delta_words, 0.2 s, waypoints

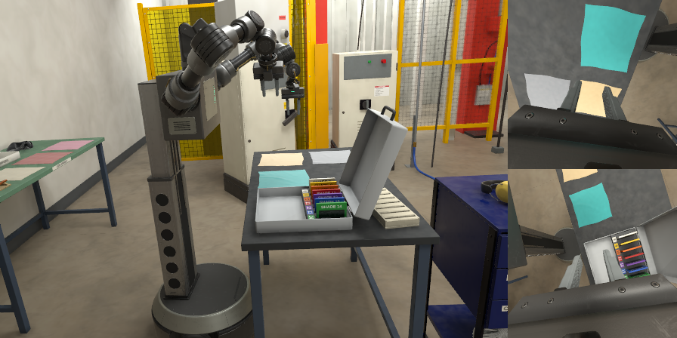R 53 184 1514, 5 90 42, 99 0 -12, 40. L 177 340 1932, 0 100 0, -99 0 11, 40. Base. Camera 662, -2 31 95, 100 6 0

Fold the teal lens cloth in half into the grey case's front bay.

R up 1 away 1 tipaway 0 L down 1 away 1 tipaway 0 B500500476
